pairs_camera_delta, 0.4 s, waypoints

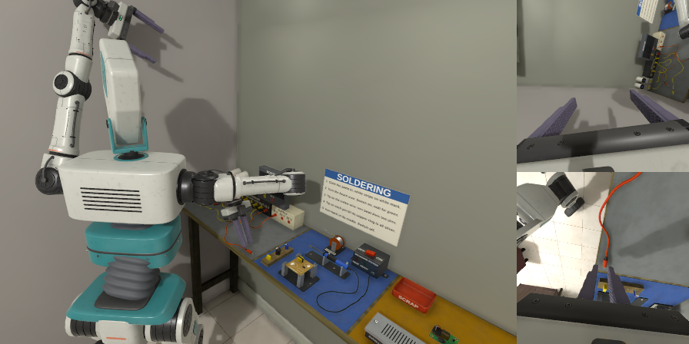R -49 297 1119, 29 96 1, 70 -22 67, 24. L -415 -518 1080, 65 24 72, -15 97 -19, 128. Base. Camera 1516, 4 -94 -34

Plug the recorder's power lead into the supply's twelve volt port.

R: position x=+6 y=+31 z=+11 rotation rx=+0.1 ry=+0.0 rz=+0.5 | L: position x=+0 y=+0 z=+0 | base forward=+0 left=+0 turn_left=+0.0
